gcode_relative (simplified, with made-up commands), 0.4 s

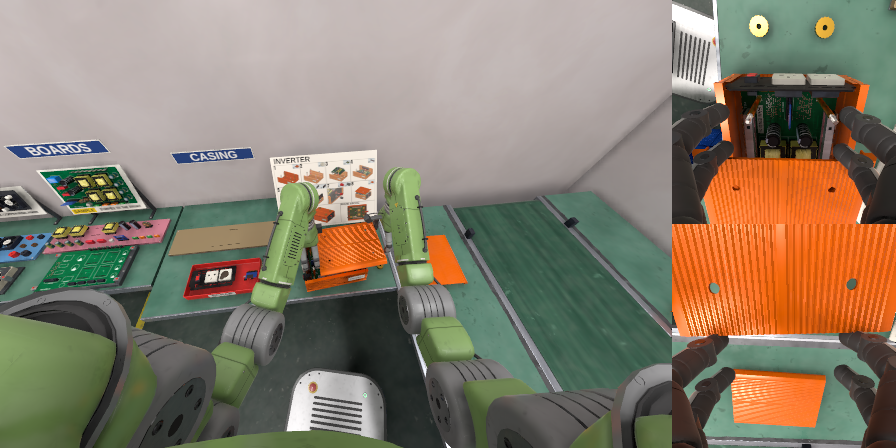R 572 -110 956, 0 -1 -100, 95 31 -1, 92, tips 18 -54 147, 18 54 147, -18 54 147, -18 -54 147. L 487 145 955, 0 0 -100, 95 31 0, 92, tips 18 54 147, 18 -54 147, -18 -54 147, -18 54 147. Base. Head 7 52. Camera 110 10 1603, 61 7 -79, 12 -99 0

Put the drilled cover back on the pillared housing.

T1 G91 G1 X1.6 Y6.1 Z0.1 A0.0 B-0.1 C0.7 S94.5
T2 G91 G1 X-0.4 Y5.0 Z0.1 A0.1 B0.2 C0.7 S92.1
T2 M100 (middle) 0.0 -0.3 -1.1
